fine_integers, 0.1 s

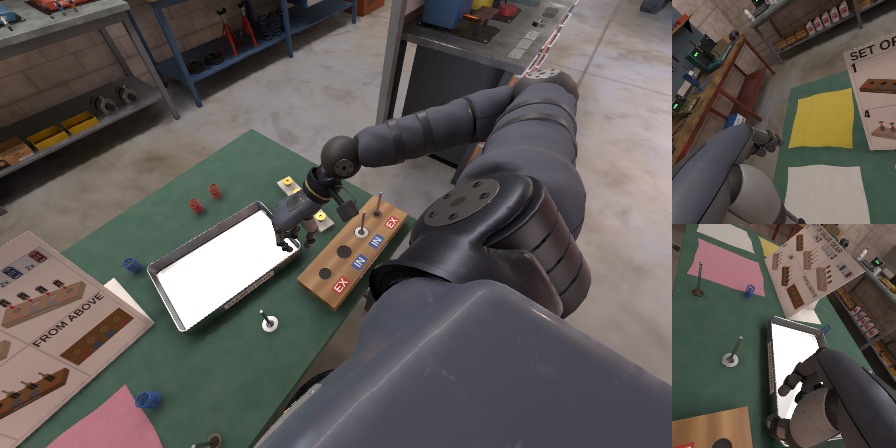R 352 -232 162, -9 6 -99, 57 82 0, 12, tips 15 27 124, 15 66 125, 7 43 74, -10 41 66, -22 39 60. L 370 560 341, 0 0 -100, -82 -57 0, 96, tips 15 12 123, 21 -106 124, 4 -106 125, -13 -107 122, -28 -104 102. Base. Head -50 55. Camera 97 -55 672, 37 -44 -82, -77 -64 0
35249,-23222,16219,-9145,-28996,-501,1249,1521,2722,12427,1545,6601,12535,653,4341,7421,-992,4064,6592,-2162,3895,5979,36964,55987,34081,27833,-14552,2,9600,1511,1200,12309,2107,-10568,12423,401,-10622,12529,-1251,-10687,12156,-2813,-10440,10220,0,0,0,-8719,9591

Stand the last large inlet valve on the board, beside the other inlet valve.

34752,-19649,15607,-8711,-29404,-374,1262,1546,2774,12447,1547,6599,12580,650,4337,7425,-993,4066,6600,-2143,3896,5988,36957,55985,34090,27829,-14553,8,9600,1511,1199,12309,2107,-10568,12423,401,-10622,12529,-1251,-10687,12156,-2813,-10440,10220,1,-1,0,-8714,9590
